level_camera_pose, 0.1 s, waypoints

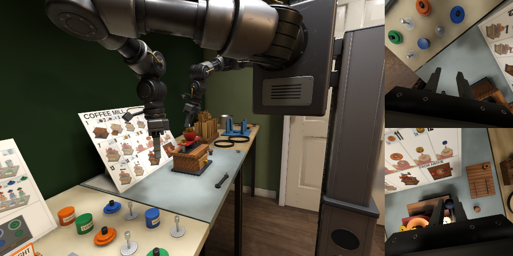R -32 170 967, -30 94 15, 44 0 90, 22. L -129 195 574, 0 100 0, -24 0 97, 38. Base. Camera 1227, -1 19 98, 100 4 0
R492543492470594515544500590022 L468549394500600500476500597038 B500500500

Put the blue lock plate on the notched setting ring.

R494530477471595513540500592012 B500500499
